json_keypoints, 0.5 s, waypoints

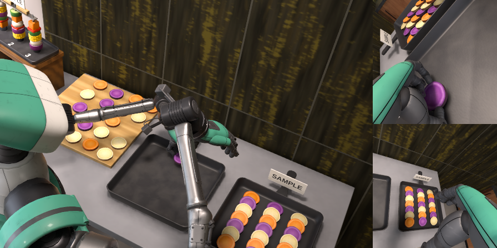R 436 -156 396, 0 0 -100, 100 0 0, 96, tips 15 -12 123, 21 106 124, 4 106 125, -13 107 122, -28 104 102. L 582 128 24, 6 5 -100, -38 92 2, 30, tips 16 -16 109, 16 -76 108, 6 -45 63, -10 -42 56, -22 -41 51. Base. Camera -120 -788 1278, 44 58 -68, 85 -52 10
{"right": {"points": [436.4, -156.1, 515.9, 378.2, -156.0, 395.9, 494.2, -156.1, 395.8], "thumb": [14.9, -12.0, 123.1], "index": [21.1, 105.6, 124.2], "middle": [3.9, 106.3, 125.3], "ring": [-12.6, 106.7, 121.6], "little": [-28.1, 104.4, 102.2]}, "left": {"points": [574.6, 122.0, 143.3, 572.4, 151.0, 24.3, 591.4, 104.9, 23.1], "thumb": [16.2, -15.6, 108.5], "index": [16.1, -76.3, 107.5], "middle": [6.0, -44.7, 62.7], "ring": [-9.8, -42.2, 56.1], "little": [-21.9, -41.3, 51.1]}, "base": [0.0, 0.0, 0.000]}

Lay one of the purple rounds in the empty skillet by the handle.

{"right": {"points": [436.1, -155.5, 516.0, 377.9, -155.4, 396.1, 493.9, -155.4, 395.9]}, "left": {"points": [574.0, 117.1, 119.9, 575.3, 139.8, 0.8, 591.0, 108.0, 0.2], "thumb": [16.5, -23.3, 107.0], "index": [17.0, -69.5, 105.5], "middle": [6.0, -44.9, 63.3], "ring": [-9.9, -42.4, 55.9], "little": [-21.6, -41.3, 51.1]}}
